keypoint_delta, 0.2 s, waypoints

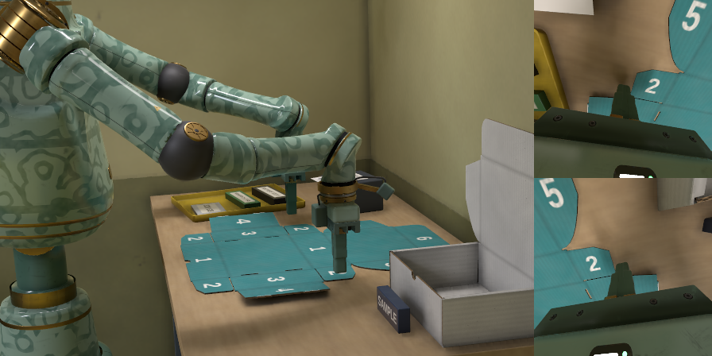R 106 491 1508, 0 100 0, 19 0 -98, 0. L 32 491 1931, 0 100 0, 17 0 -99, 0. Base. Camera 1377, -1 21 98, 100 5 0

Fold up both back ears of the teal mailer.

R501513502 L501513498 B500500500
